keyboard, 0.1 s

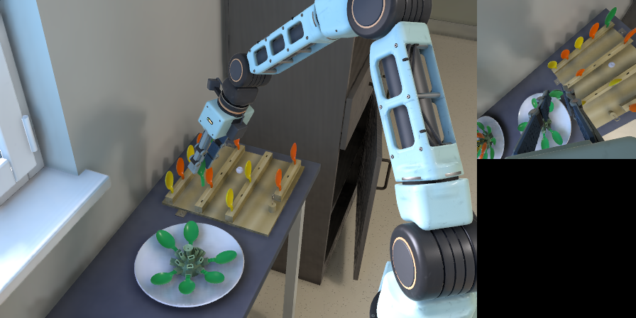R -87 802 995, -38 92 12, 69 20 70, 30. Base. Camera 968, 0 62 78, 100 0 0

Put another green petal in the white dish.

> d2 s5 k2 e3 l1 x1
